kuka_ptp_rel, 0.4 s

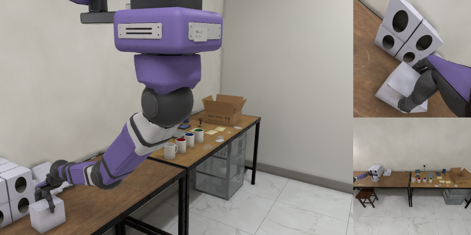R joints 11 39 42 -5 -39 -1, 701 -100 94, 8 -1 -100, 99 -8 8, 91, tips 15 -6 122, 21 100 120, 4 101 123, -12 101 120, -28 99 100. Torso joints 333. Base. Camera -370 530 788, 53 -81 -27, -84 -55 0

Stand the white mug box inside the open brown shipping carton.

PTP_REL {A1 -0.04, A2 0.55, A3 -1.96, A4 0.13, A5 1.42, A6 -0.14}
GRIP(81.1)
SET_thumb({thumb_x -0.4, thumb_y 4.1, thumb_z 0.1})
SET_index({index_x 0.0, index_y -1.0, index_z 0.5})
SET_middle({middle_x 0.1, middle_y -7.2, middle_z 0.4})
SET_ring({ring_x 0.1, ring_y -5.2, ring_z 0.1})
SET_little({little_x 0.4, little_y -5.0, little_z 2.2})
